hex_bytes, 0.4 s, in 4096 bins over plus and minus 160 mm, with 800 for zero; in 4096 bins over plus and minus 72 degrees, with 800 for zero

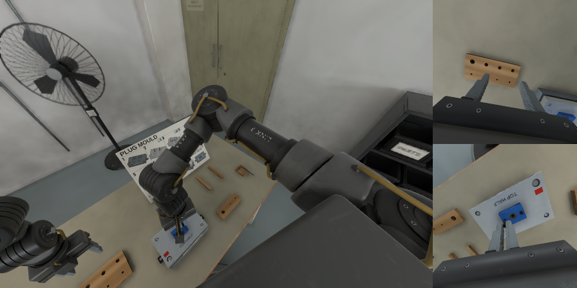R -130 602 190, -1 100 0, -85 0 -53, 7. L -416 583 76, 0 100 0, 69 0 73, 65. Base. Camera 731, 0 69 72, 100 0 0

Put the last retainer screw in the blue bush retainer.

80080582A80C8087FFFFF800800800800800800680800800800
